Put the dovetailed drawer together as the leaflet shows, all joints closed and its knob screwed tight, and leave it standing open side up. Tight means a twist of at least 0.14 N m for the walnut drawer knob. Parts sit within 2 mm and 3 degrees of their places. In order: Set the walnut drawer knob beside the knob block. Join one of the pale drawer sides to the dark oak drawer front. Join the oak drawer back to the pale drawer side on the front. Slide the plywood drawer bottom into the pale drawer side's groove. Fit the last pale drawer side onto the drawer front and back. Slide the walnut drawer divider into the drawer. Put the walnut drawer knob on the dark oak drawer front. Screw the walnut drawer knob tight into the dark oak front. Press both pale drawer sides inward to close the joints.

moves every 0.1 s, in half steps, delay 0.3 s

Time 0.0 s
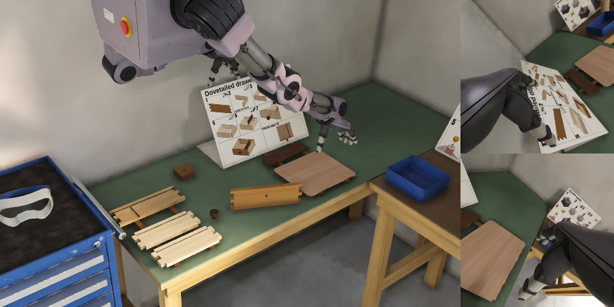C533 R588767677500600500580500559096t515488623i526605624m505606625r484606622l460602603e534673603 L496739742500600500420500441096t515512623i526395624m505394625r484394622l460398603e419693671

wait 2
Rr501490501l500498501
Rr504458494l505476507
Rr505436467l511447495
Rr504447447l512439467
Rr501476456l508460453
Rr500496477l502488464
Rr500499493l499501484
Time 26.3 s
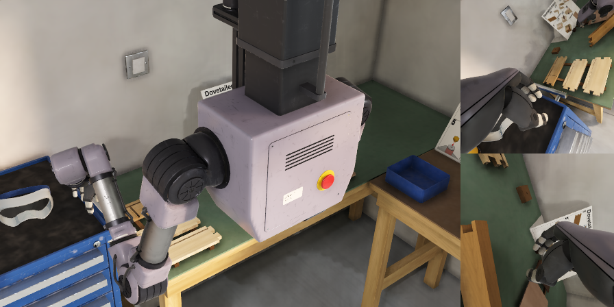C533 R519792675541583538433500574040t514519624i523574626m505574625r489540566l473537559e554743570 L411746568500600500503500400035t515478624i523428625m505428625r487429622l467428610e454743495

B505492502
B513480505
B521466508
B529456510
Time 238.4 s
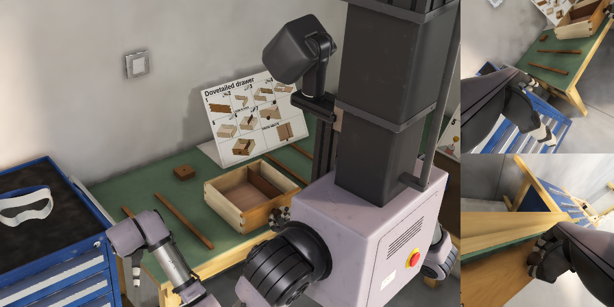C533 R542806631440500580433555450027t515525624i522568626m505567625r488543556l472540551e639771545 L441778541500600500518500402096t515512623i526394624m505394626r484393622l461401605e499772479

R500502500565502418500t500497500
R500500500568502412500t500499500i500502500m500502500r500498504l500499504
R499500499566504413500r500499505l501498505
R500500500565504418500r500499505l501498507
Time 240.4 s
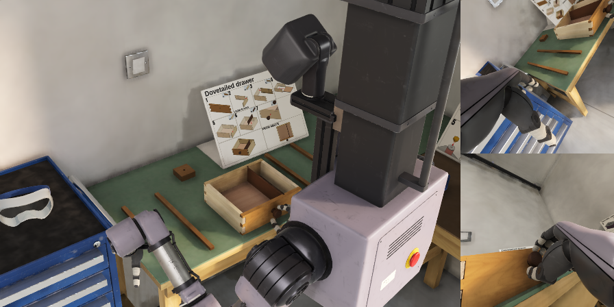C533 R542806631440500580549421537031t515523624i522569625m505570625r489540566l473537559e606779546 L441778541500600500518500402096t515512623i526394624m505394626r484393622l461401605e499772479

Rt500504499i500496499m500498499r500500499
Rt501509497i499492498m500495497r500500497l500500498
Rt501511497i499491498m500492497
Rt501511497r500500497l500500497
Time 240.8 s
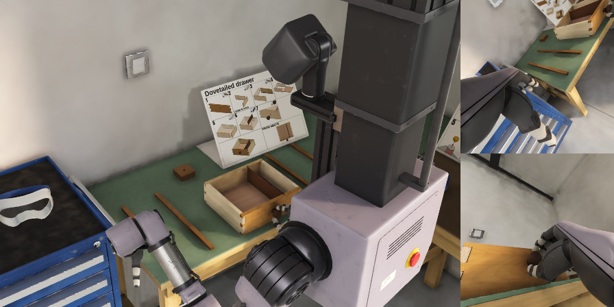C533 R542806631439500580540413530026t515527624i522569625m505568625r489540566l473537559e607778548 L441778541500600500518500402096t515512623i526394624m505394626r484393622l461401605e499772479

Rr500500497
Rt501512497i499492498m500493498l500500498
Rr500500497l500500498
Rt501513497r500500497l500500498
Ri499491498l500501498
Rr500501497l500501498
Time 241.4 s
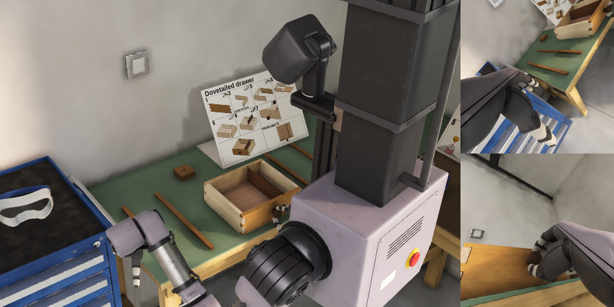C533 R542806631439500580540414530024t515528624i522567625m505566625r489540561l473537556e607778549 L441778541500600500518500402096t515512623i526394624m505394626r484393622l461401605e499772479

hold
hold
Rr500501499l500501498
hold
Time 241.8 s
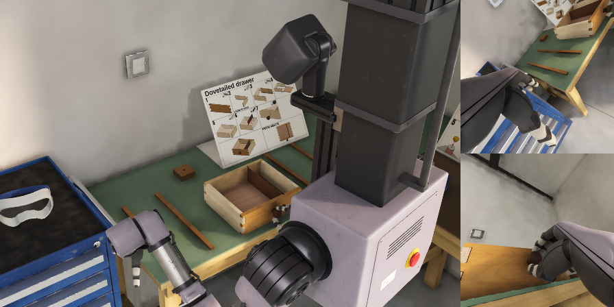C533 R542806631439500580540414530024t515528624i522567625m505566625r488541557l473538553e607778548 L441778541500600500518500402096t515512623i526394624m505394626r484393622l461401605e499772479

R499502499499500501500
R499502499493500510500
R499502499481500524500
R499500499464500546500
R499500499447500569500
R500500500434500584500
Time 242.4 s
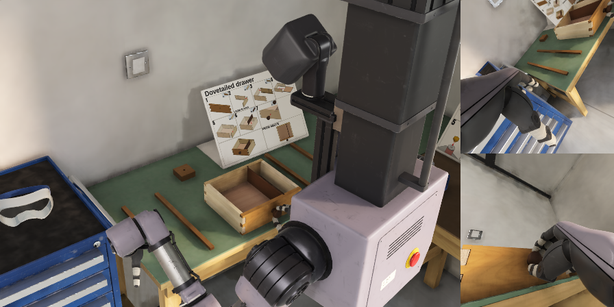C533 R542806631439499580544416533024t515528624i522567625m505567625r488542556l472539551e607778548 L441778541500600500518500402096t515512623i526394624m505394626r484393622l461401605e499772479

R500500500428500592500
R500502500422502598500
R500502500424502596500
R500500500425500595500
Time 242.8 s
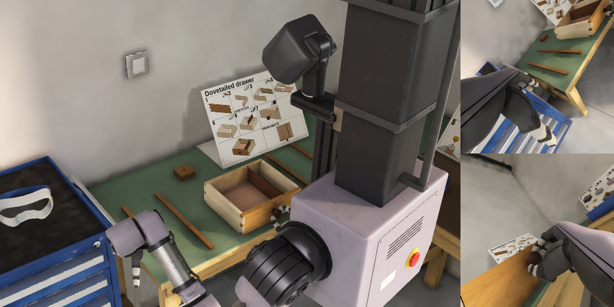C533 R542806631439499580577474559024t515528624i522567625m505566625r488542556l472539551e606780535 L441778541500600500518500402096t515512623i526394624m505394626r484393622l461401605e499772479

R500500500431500589500
R500500500437502584500
R501500501441502577500
R501502501441502574500
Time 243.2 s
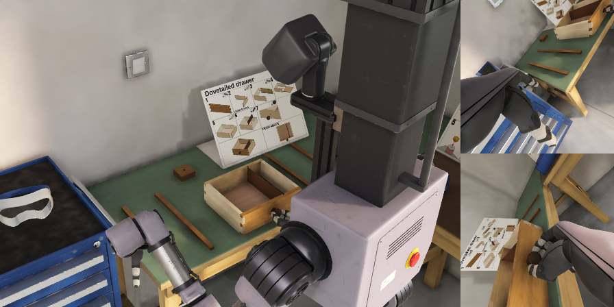C533 R542806631439500580566556550024t515527624i522566625m505565625r488542556l472539551e605780523 L441778541500600500518500402096t515512623i526394624m505394626r484393622l461401605e499772479

R501502501439502575500t503514496i499493498r500501500l500501500
R500502500439500575500
R500502500435500582500
R500502500431498589500
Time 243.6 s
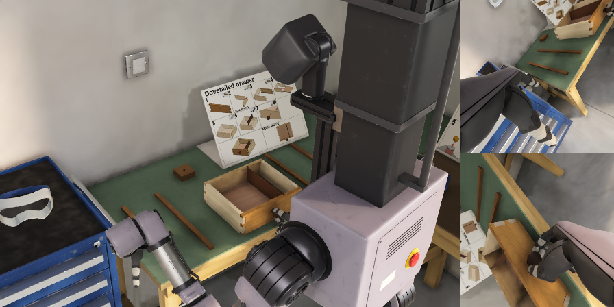C533 R542806631440499580529593522024t514527624i522566625m505565625r488542556l472539551e606779521 L440778541500600500518500402096t515512623i526394624m505394626r484393622l461401605e499772479

R501502501434498584500
R501502501437498578500
R501502501444498568500t501508498i500496499m500497499
R503504503454498556500t500501500i500499500m500499500
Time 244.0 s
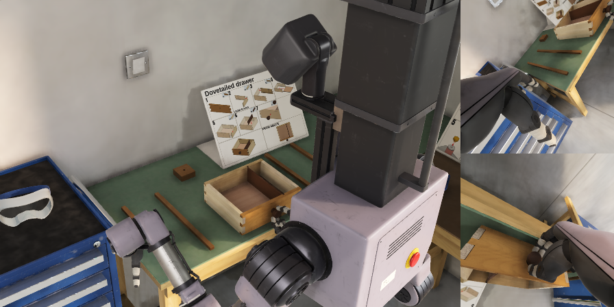C533 R542806631441499580464590474024t515527624i522567625m505565625r488543556l472540551e625777533 L441778541500600500518500402096t515512623i526394624m505394626r484393622l461401605e499772479

R503504503470500538500t500499500i500501500m500501500
R503502503488500514500
R501502501509498486500t501499500i500501500m500501500
R501502501530498459500i500501500m500501500
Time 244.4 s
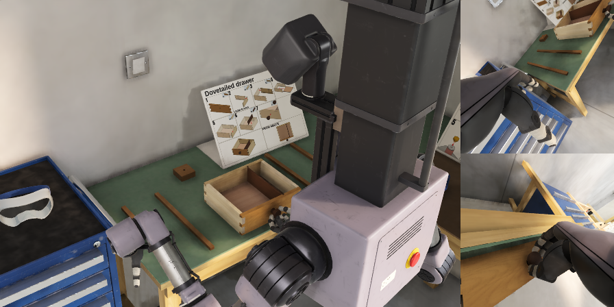C533 R542806631440500580435559452026t514526624i522567625m505566625r488543556l472540551e636773542 L441778541500600500518500402096t515512623i526394624m505394626r484393622l461401605e499772479

R500502500545500440500t500496500i500504500m500504500
R499500499558502424500
R500500500565502418500i500502500
R500500500566502413500i500501500m500502500r500498504l500498504
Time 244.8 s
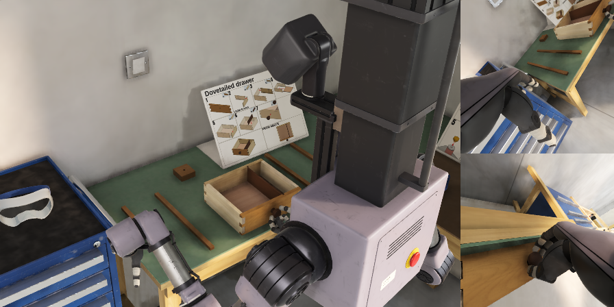C533 R542806631439500579450578462030t515525624i522569625m505569625r488543556l472540551e632775539 L441778541500600500518500402096t515512623i526394624m505394626r484393622l461401605e499772479

R500502500565504415500r500499505l500499504
R500500500566504416500r500499505l500499504
R499500499563502419500r500499505l500499505
R497500497561502422500r500499504
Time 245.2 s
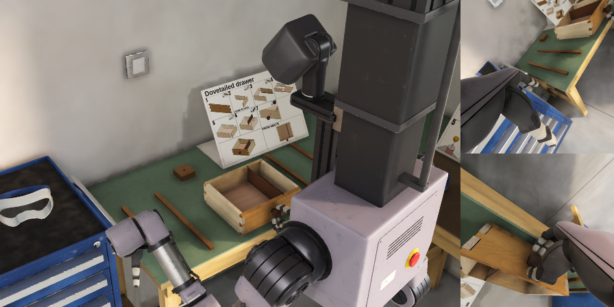C533 R542806631439500579497600497035t514522624i523572625m505572625r488542558l473539553e617779528 L441778541499600500518500402096t515512623i526394624m505394626r484393622l461401605e499772479

R496500499559502426500r500499503
R496502499561500425500r500499502
R499504499563498419500l500500501
R499502499569498411500
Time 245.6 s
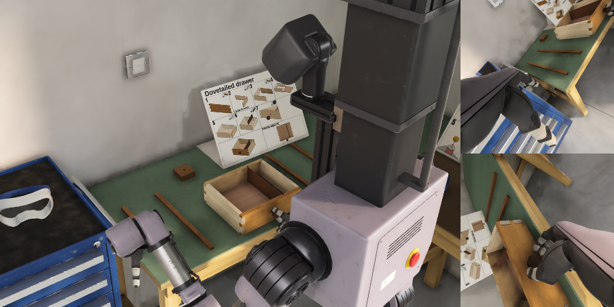C533 R542806631440500580550578537036t514522624i523572625m505572625r489541564l473538558e605779521 L441778541500600500518500402096t515512623i526394624m505394626r484393622l461401605e499772479

R499502499575498405500r500500501
R497502500576498404500
R500502500578498402500
R500500500575498405500
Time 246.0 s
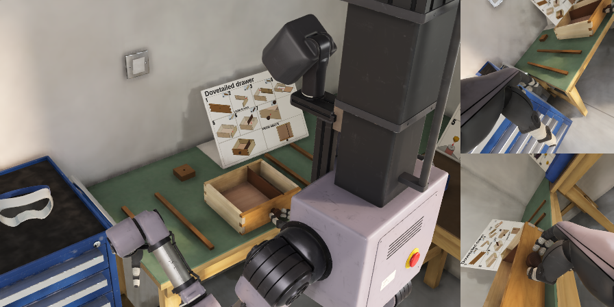C533 R542806631440500580580505559036t514522624i523572625m505572625r489540566l473538559e605780530 L441778541500600500518500402096t515512623i526394624m505394626r484393622l461401605e499772479

R500502500566498413500t501503500i500497500m500497500
R500502503553498431500t501505500i500495500m500495500
R501502501533500457500
R501502501516500479500t500504500i500495500m500495500
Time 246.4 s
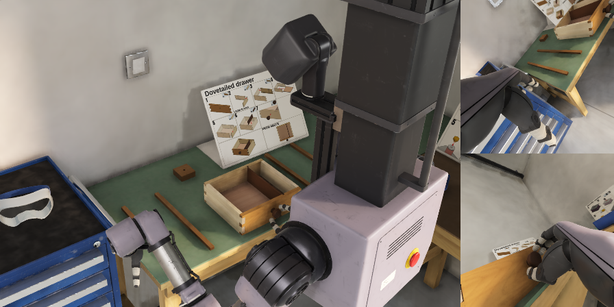C533 R542806631440500580560434545036t514522624i523572625m505572625r489540566l473538559e606779541 L441778541500600500518500402096t515512623i526394624m505394626r484393622l461401605e499772479

Rt500503500i500499500m500495500
Rt500499500m500498500
Rt500504499i500496499m500498499r500500499
Rt501510497i499493498m500496498r500500497l500500497
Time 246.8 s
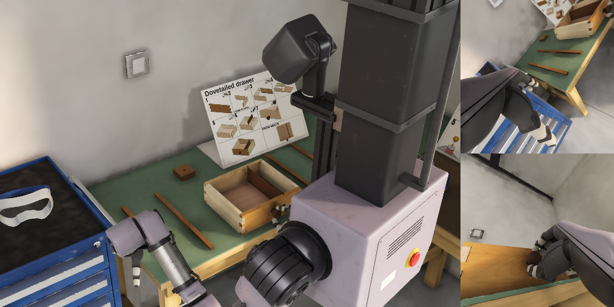C533 R542806631440500580540413530027t515526624i522568626m505567625r489540566l473538559e607778548 L441778541500600500518500402096t515512623i526394624m505394626r484393622l461401605e499772479

Rt501515496i499491498m500493497
Rr500500497
Ri499491498r500500497l500500498
Rm500493498l500500498
Rr500500497l500500498
Rr500500497l500500498
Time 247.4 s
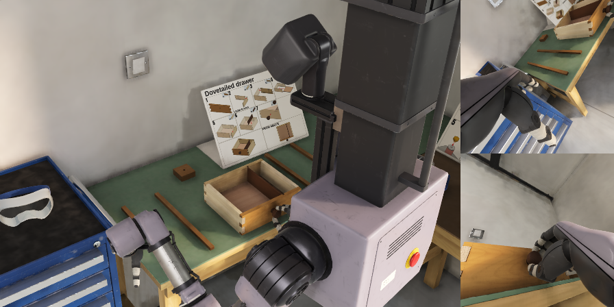C533 R542807631440500580540413530024t515528624i522568625m505566625r489540563l473538557e607778549 L441778541500600500518500402096t515512623i526394624m505394626r484393622l461401605e499772479

hold
Rr500501497l500501498
hold
hold
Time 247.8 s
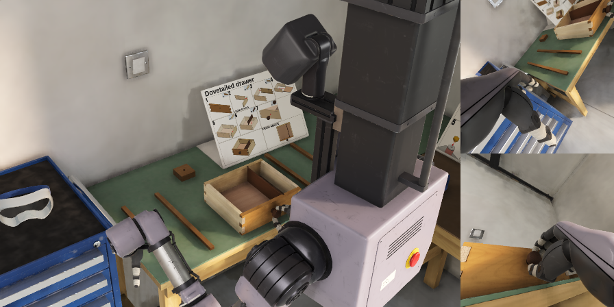C533 R542806631440500580540413530024t515528624i522568625m505566625r489540560l473538554e607778549 L441778541500600500518500402096t515512623i526394624m505394626r484393622l461401605e499772479

R499500499494500508500r500501499l500501498
R499500499486500520500
R497500497468500542500
R497500500451500561500
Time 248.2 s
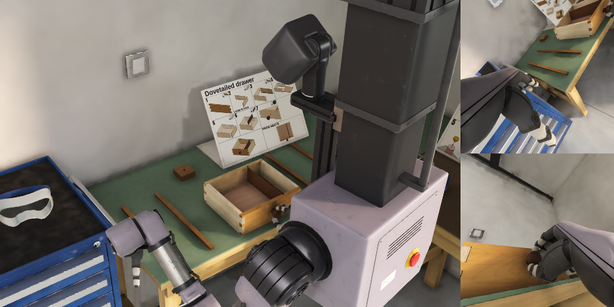C533 R542807631440500580540413530024t515528624i522568625m505566625r488541557l473539553e607778549 L441778541500600500518500402096t515512623i526394624m505394626r484393622l461401605e499772479

R499500499438500580500
R499500499429500591500
R500500500428502595500
R500500500426502596500
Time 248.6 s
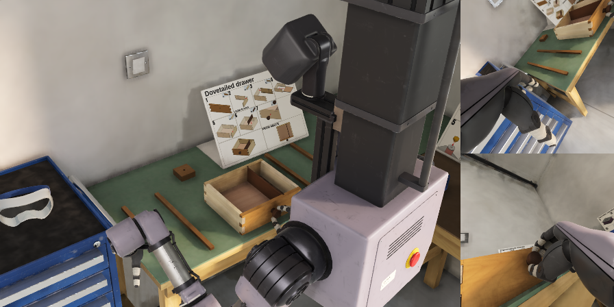C533 R542806631440500580560434545024t514528624i522567625m505566625r488542556l472540551e606779543 L441778541500600500518500402096t515512623i526394624m505394626r484393622l461401605e499772479

R500500500426500596500
R500498500429500591500
R501498501434500587500
R501500501438502580500
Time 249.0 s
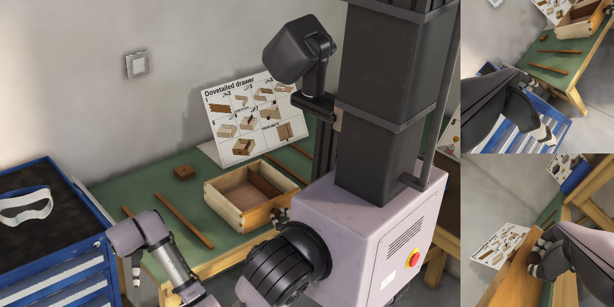C533 R542806631440499580580512559024t515528624i522567625m505565625r488542556l472540551e605780529 L440778541500600500518500402096t515512623i526394624m505394626r484393622l461401605e499772479

R501500501441502577500t503514496r500501500l500501500
R501502501441500577500
R501502501441500577500
R499502501437500581500
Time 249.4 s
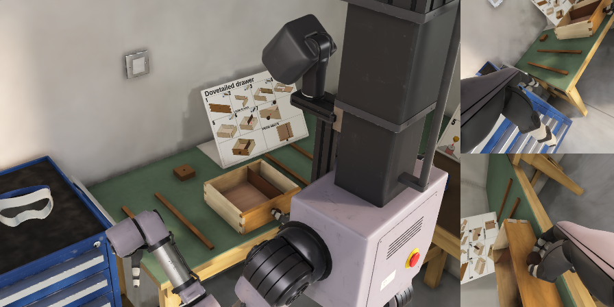C533 R542806631440499580545583534024t514528624i522567625m505565625r488542556l472540551e605779520 L440778541500600500518500402096t515512623i526394624m505394626r484393622l461401605e499772479

R499502501429500588500
R501502501432498585500
R501502501437498581500
R501502501441498574500t502510498i500494499m500497499
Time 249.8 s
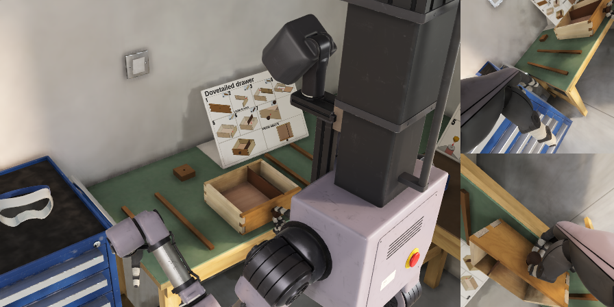C533 R542806631441499581498600500024t515527624i522567625m505565625r488543556l472540551e612779524 L440778541500600500518500402096t515512623i526394624m505394626r484393622l461401605e499772479

R501504501450498563500t501503500i500498500m500499500
R503504503463498545500t500499500i500501500m500501500
R503504503483498520500
R501502501503498494500t500499500i500501500m500501500
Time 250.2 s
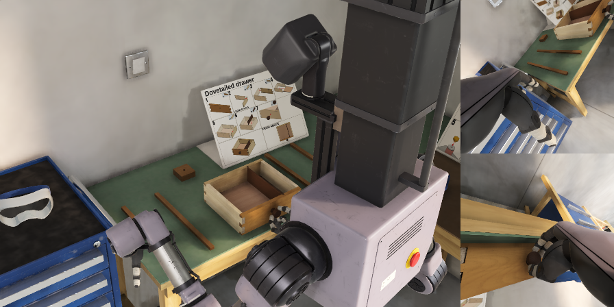C533 R542806631441499581441569458024t515527624i522567626m505565625r488543556l472540551e635773541 L441778541500600500518500402096t515512623i526394624m505394626r484393622l461401605e499772479

R500504500523500466500t500499500i500501500m500501500
R500502500539500445500t500497500i500504500m500503500
R499500501553500429500t500496500m500504500
R501502501565502418500
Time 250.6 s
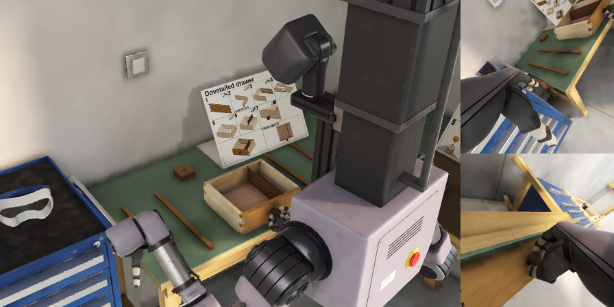C533 R542806631440500580434558451027t515525624i522568626m505567625r488543556l472540551e638772544 L441778541500600500518500402096t515512623i526394624m505394626r484393622l461401605e499772479

R501502501568504412500t500499500m500503500r500498504l500498504
R501502499568504412500r500497506l501497505
R500500500565504415500r500497507l501498506
R499500499561502419500r500499506l500499505
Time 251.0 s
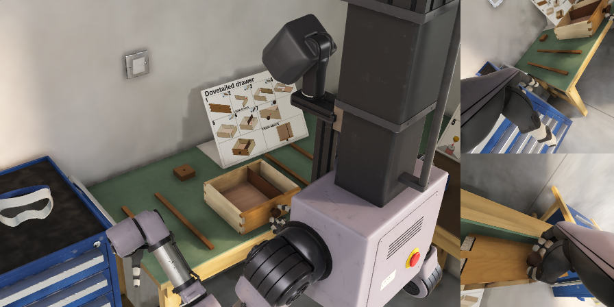C533 R542806631439500580470593477034t515522624i523572626m505570625r488543556l472540551e623778532 L441778541500600500518500402096t515512623i526394624m505394626r484393622l461401605e499772479

R497500497561502422500m500501500
R496500499561500425500
R497502497559500423500
R499502499563500419500t500499500r500500501
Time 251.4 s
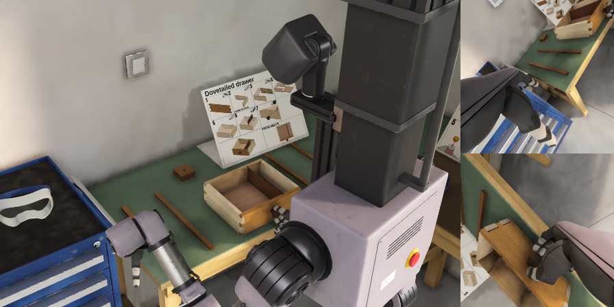C533 R542806631440501580529593521035t515522624i523572626m505571625r489539563l473538557e606779521 L440778541499600500518500402096t515512623i526394624m505394626r484393622l461401605e499772479

R499502499569500413500
R497504500574498406500l500500501
R499502501574498404500
R499502501574498404500
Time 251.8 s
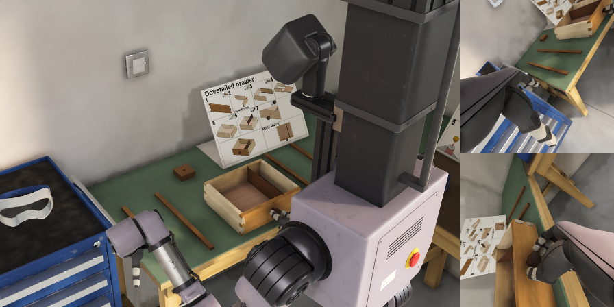C533 R542806631441501581570550551036t515522624i523572626m505572625r489540565l473538559e604780523 L441778541500600500518500402096t515512623i526394624m505394626r484393622l461401605e499772479

R500502500576498401500
R500502500571498409500t500502500i500497500m500498500
R501502501556498426500t500505500i499494500m500495500
R501500501539498448500
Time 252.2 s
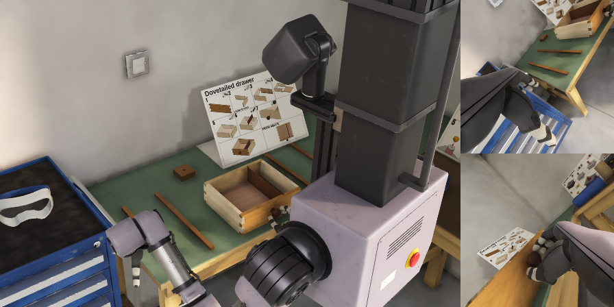C533 R541806631441500581573457554036t515521624i523572626m505572625r489540566l473538560e605780540 L441778541499600500518500402096t515512623i526394624m505394626r484393622l461401605e499772479

R500502500520498475500t500504500i499494500m500495500
Rt500504500i500499499m500495500
Rm500498500
Rt501500500i500496499
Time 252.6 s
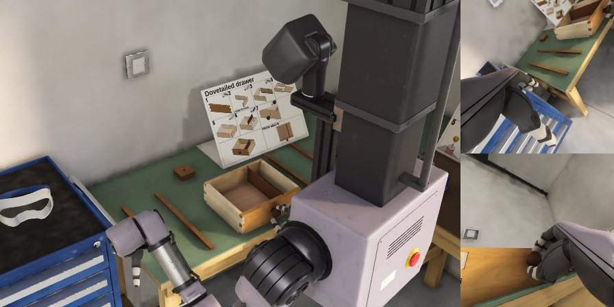C533 R542806631440500580543416532029t515525624i522568626m505568625r489540566l473538560e607778548 L441778542500600500518500402096t515512623i526394624m505394626r484393622l461401605e499772479

Rt501505499i499492499m500496498r500500499l500500499
R500500500t501511497i499489498m500493497r500500497l500500497
Rt501515496i499488497m500492497
Rr500500497
Rm500492497r500500497l500500498
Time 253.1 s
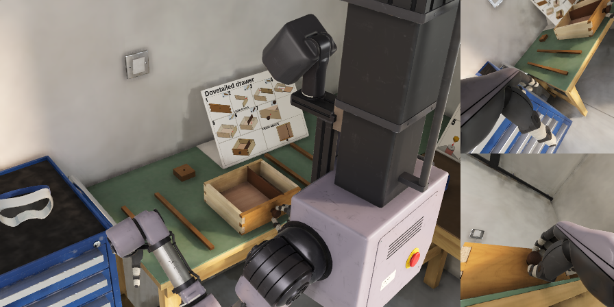C533 R542806631440499580540413530026t515527624i522568626m505567626r489540566l473538560e607778549 L441778541500600500518500402096t515512623i526394624m505394626r484393622l461401605e499772479

Rl500500498
Rr500500497l500500498
Rr500501497l500500498
hold
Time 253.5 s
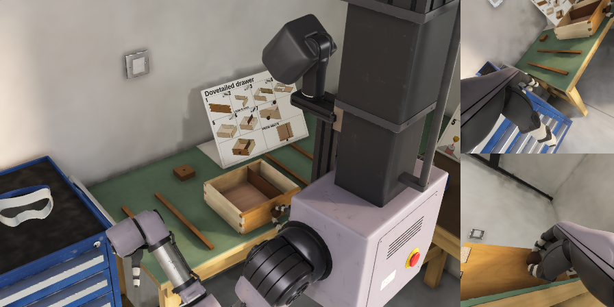C533 R542806631440499580540413530024t515528624i522567626m505566625r489540562l473538557e607778549 L441778541500600500518500402096t515512623i526394624m505394626r484393622l461401605e499772479

Rr500501497l500501498
hold
hold
R499502499496500504500r500501499l500501498
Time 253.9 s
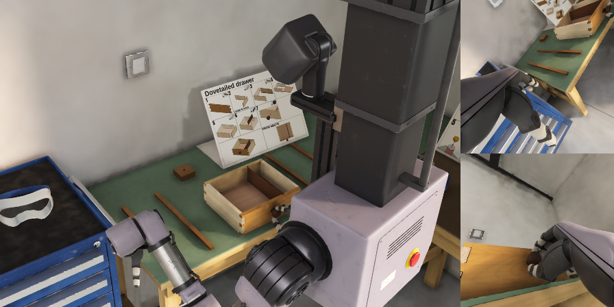C533 R542806631440499580540413530024t515528624i522567626m505566625r488541559l473538554e607778549 L441778541500600500518500402096t515512623i526394624m505394626r484393622l461401605e499772479

R499502499490500513500
R499502499474500534500
R497502500457500556500
R497502500439500575500
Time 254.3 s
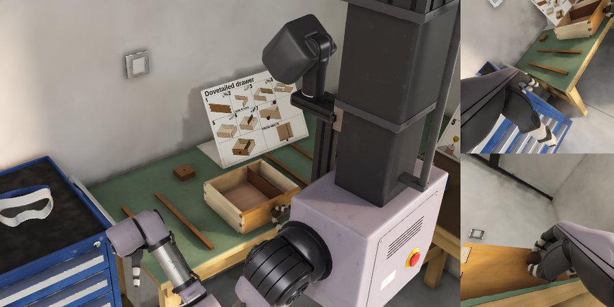C533 R542806631440499580541414530024t515528624i522567626m505566625r488541556l473539552e607778548 L441778541500600500518500402096t515512623i526394624m505394626r484393622l461401605e499772479

R499500499429500591500
R499500499425502598500
R499500501425502598500
R500500500425500598500
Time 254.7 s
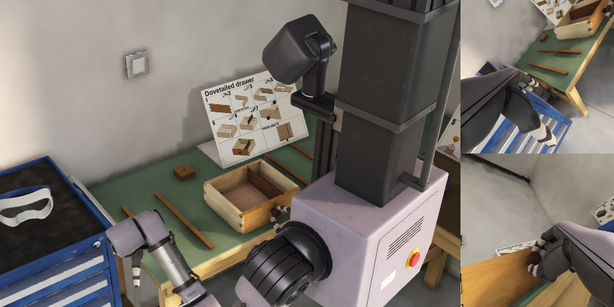C533 R542806631440500580570453553024t514528624i522567626m505565625r488542556l472539551e605780537 L441778541500600500518500402096t515512623i526394624m505394626r484393622l461401605e499772479

R500500500428500595500
R500500500431500589500t502516496i499491498m500494498r500501500l500501500
R500500500437502581500
R500500500438502580500
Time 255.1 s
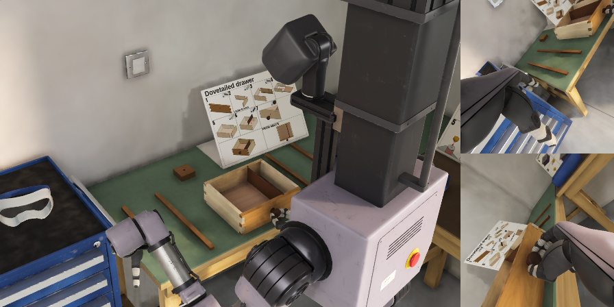C533 R542806631440499580577526558024t514527624i522566625m505565625r488542556l472539551e605780527 L441778541500600500518500402096t515512623i526394624m505394626r484393622l461401605e499772479

R499502501439502578500
R500502503439500578500
R500502503438500580500
R499502501432500588500t504516496
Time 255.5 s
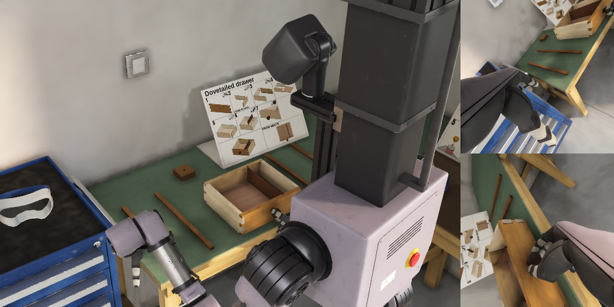C533 R542806631441499581536589527023t513527624i522566626m505565625r488543556l472540551e606779521 L440778541500600500518500402096t515512623i526394624m505394626r484393622l461401605e499772479

R499500501431498589500
R501500501437498581500
R501502501441498574500t503513496i499493498m500495498
R501502501450498563500t501505499i500497499m500498499
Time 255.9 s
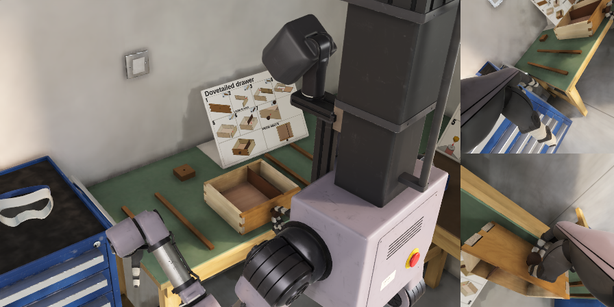C533 R542806631441499581485598490024t514527624i522566626m505565625r488543556l472540551e616779527 L441778541500600500518500402096t515512623i526394624m505394626r484393622l461401605e499772479

R503502503461498549500t499500500i500500499m500501500
Rt499499500i500501500
R503502503497500500500t500499500m500501500
R501502501520500472500t500499500i500501500
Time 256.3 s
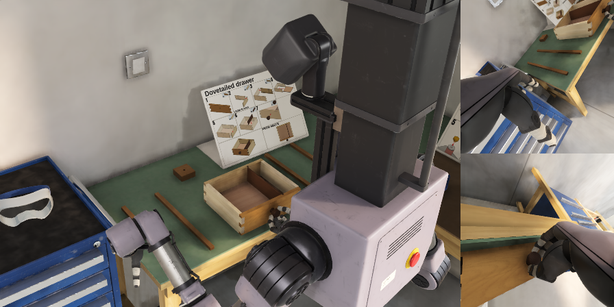C533 R541806631441500581440566456024t515527624i522566626m505565625r488543556l472540551e634774540 L441778541500600500518500402096t515512623i526394624m505394626r484393622l461401605e499772479

R500502503538500450500t500497500i500502500m500502500
R499502501549500433500t500495500i501506500m500506500r500499502l500499502
R500502500561502419500t501496500i500505500m500506500r500498506l501498505
R500500500568502412500t501498500i500503500m500504500r500497507l501498506
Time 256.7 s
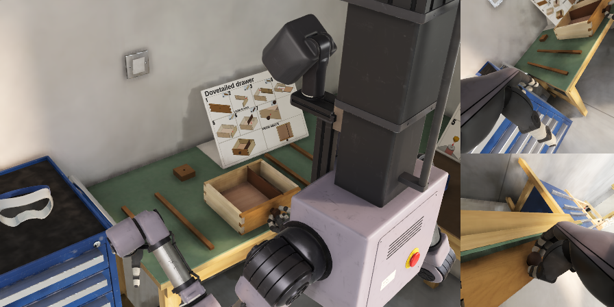C533 R542806631441500580438563454028t514525624i522568626m505567625r488543556l472540551e636773542 L441778541500600500518500402096t515512623i526394624m505394626r484393622l461401605e499772479

R499502499566502413500m500501500r500498506l500499505
R500500500563504416500i500499500r500499504l500499504
R500502500562504417500r500500503
R499502499561502422500
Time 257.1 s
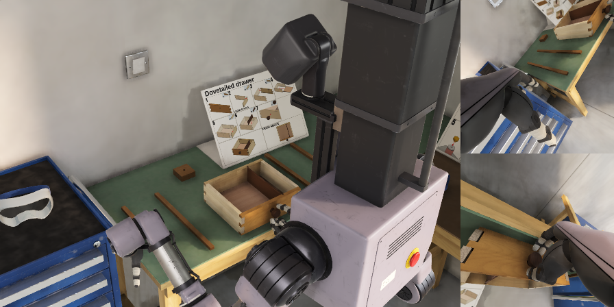C533 R542806631440500580483598487037t514521624i523573626m505573625r489541561l473538555e618779529 L441778541499600500518500402096t515512623i526394624m505394626r484393622l461401605e499772479

R497502497559500423500
R497502497561500422500
R497502497562500423500
R497502500566498416500
